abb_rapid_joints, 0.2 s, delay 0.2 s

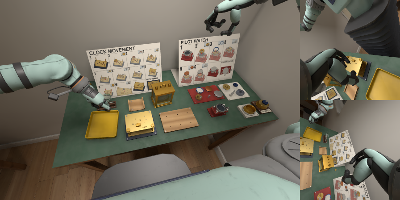R joints 50 76 -8 105 135 -111 32, 430 -315 453, 0 0 -100, 73 68 0, 12, tips 14 22 90, 14 56 92, 6 36 62. L joints 78 60 -84 105 146 -70 -58, 370 120 219, 0 -3 -100, 54 84 -2, 16, tips 14 -19 91, 14 -60 92, 5 -36 62. Torso joints 381. Base. Head -12 53. Camera 75 -16 653, 57 -12 -81, -21 -98 0
T_ROB_R: MoveAbsJ [50.1,76.0,-8.4,104.5,134.6,-110.8,32.4], vmax, fine, tool0;
T_ROB_R: g_MoveTo 12.2;
T_ROB_R: Set_thumb [14.1,21.6,90.5];
T_ROB_R: Set_index [14.2,56.5,91.9];
T_ROB_R: Set_middle [5.7,36.2,61.9];
T_ROB_L: MoveAbsJ [78.1,60.4,-84.3,105.4,146.1,-69.9,-58.4], vmax, fine, tool0;
T_ROB_L: g_MoveTo 16.2;
T_ROB_L: Set_thumb [14.1,-19.1,90.8];
T_ROB_L: Set_index [13.9,-59.6,91.6];
T_ROB_L: Set_middle [5.3,-36.2,62.5];
Set_torso [380.8];
Set_base [0.0,0.0,0.0];
Set_head [-11.9,53.4];

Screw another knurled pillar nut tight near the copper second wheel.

T_ROB_R: MoveAbsJ [50.1,75.8,-8.5,104.4,134.4,-110.8,32.3], vmax, fine, tool0;
T_ROB_R: Set_thumb [14.1,21.8,90.5];
T_ROB_R: Set_index [13.9,56.4,91.9];
T_ROB_R: Set_middle [5.7,36.2,62.1];
T_ROB_L: MoveAbsJ [78.5,68.7,-84.7,105.9,145.9,-63.0,-53.6], vmax, fine, tool0;
T_ROB_L: g_MoveTo 16.7;
T_ROB_L: Set_thumb [13.9,-19.0,90.8];
T_ROB_L: Set_index [13.9,-59.8,92.3];
T_ROB_L: Set_middle [5.3,-36.3,61.9];
Set_torso [381.8];
Set_base [0.0,-0.1,0.0];
